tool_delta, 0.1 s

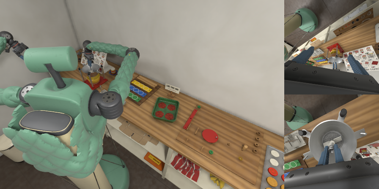R -549 862 1324, -12 99 -11, -67 0 74, 17. L -974 675 1156, 42 90 5, -12 0 99, 110. Base. Camera 1098, -1 70 71, 100 1 0

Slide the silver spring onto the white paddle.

R499500506500500500483 L500500500500500500500 B500500500
